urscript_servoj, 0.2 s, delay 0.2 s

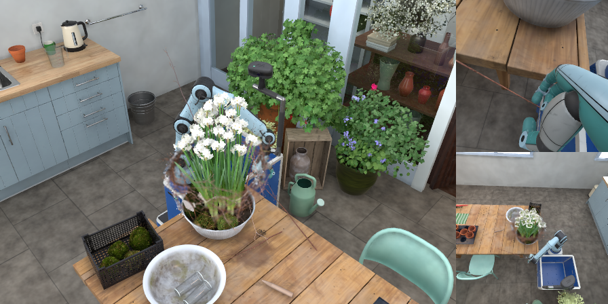R joints -126 7 10 114 -23 56 161, 16 462 799, -28 31 -91, 91 -23 -36, 17, tips 20 32 128, 21 80 130, 7 52 88, -12 48 78, -25 47 71. Camera 1387 1599 2360, -54 -58 -61, -73 69 0
servoj([-2.1913, 0.1180, 0.1825, 1.9965, -0.4060, 0.9840, 2.8040])
rq_move(218)
set_thumb([0.020, 0.032, 0.128])
set_index([0.021, 0.080, 0.130])
set_middle([0.007, 0.052, 0.088])
set_ring([-0.012, 0.048, 0.078])
set_little([-0.025, 0.047, 0.071])

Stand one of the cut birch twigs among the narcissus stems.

servoj([-2.1723, 0.1048, 0.2090, 2.0379, -0.4268, 0.9368, 2.8133])
rq_move(241)
set_thumb([0.021, 0.041, 0.125])
set_index([0.022, 0.070, 0.126])
set_middle([0.007, 0.052, 0.085])
set_ring([-0.012, 0.048, 0.075])
set_little([-0.025, 0.047, 0.069])
